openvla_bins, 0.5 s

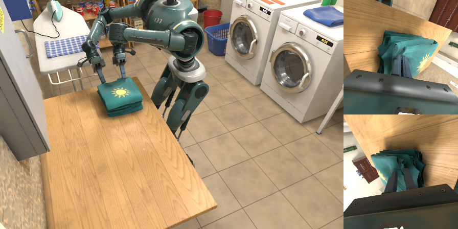R -377 -184 1444, 39 92 -2, -27 14 95, 20. L -270 -213 1477, 18 98 3, 30 -3 -95, 2. Base. Camera 928, 0 -74 -68

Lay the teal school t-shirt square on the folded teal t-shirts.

131 128 123 128 128 128 3 128 128 128 128 128 128 7 128 128 128
